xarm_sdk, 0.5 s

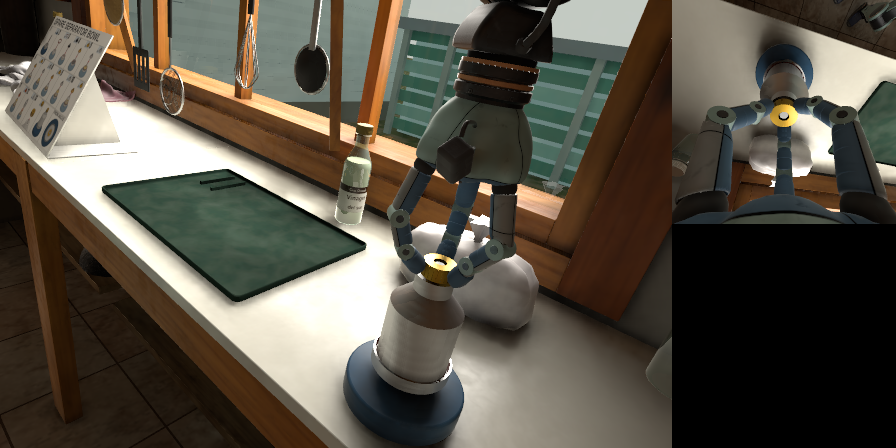R 555 -153 171, 0 -1 -100, -26 96 -1, 27, tips 0 -22 146, 19 10 146, -18 11 146. Base. Camera 326 -442 351, 34 84 -41, 94 -30 16
arm.set_servo_cartesian([554.8, -152.8, 171.5, -179.4, -0.4, -164.8])
arm.set_gripper_position(159)
arm.move_thumb(0.0, -21.6, 146.2)
arm.move_index(19.1, 9.9, 146.2)
arm.move_middle(-17.7, 10.7, 146.5)
base.move(0.0, 0.0, 0.0)

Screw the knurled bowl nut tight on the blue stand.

arm.set_servo_cartesian([554.7, -153.0, 171.4, -179.5, 0.1, -224.3])
arm.set_gripper_position(67)
arm.move_thumb(0.0, -11.5, 142.0)
arm.move_index(5.2, 4.0, 140.2)
arm.move_middle(-4.7, 1.7, 139.5)
base.move(-0.1, 0.0, 0.0)
